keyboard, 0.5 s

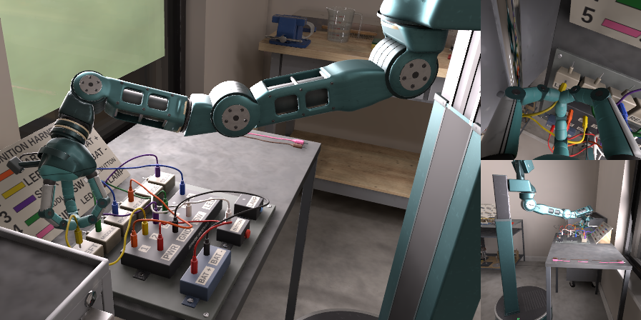R -259 513 700, 15 94 -30, 54 18 82, 0, tips 0 -10 138, 4 2 137, -9 5 137. Base. Camera 1397, 3 46 89, 100 -6 0

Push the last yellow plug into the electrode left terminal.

> f9 x1 thumb 0 2 -1 index -2 -1 -2 middle 2 -1 -2
